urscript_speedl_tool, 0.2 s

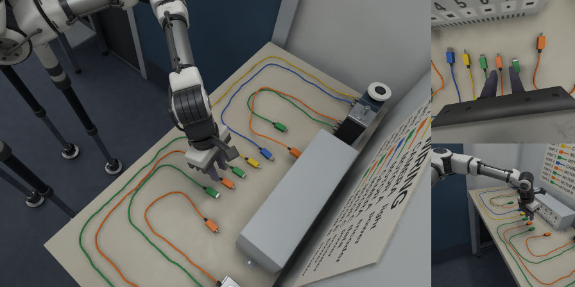R 42 678 316, 29 94 -18, -53 0 -85, 26. Camera 751, 4 86 50, 100 -5 0

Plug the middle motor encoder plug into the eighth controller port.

speedl(in_tool([-0.073, 0.098, -0.020, 0.01, 0.01, -0.04]), a=5)
rq_move(195)
